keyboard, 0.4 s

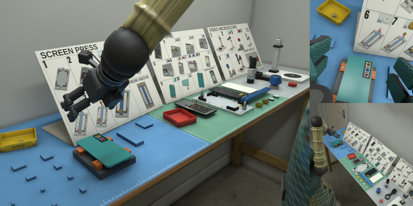R -165 256 618, -49 70 53, 73 0 68, 100. Base. Camera 1262, 0 37 93, 100 0 0

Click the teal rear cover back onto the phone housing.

> a6 r24 s1 i6 j5
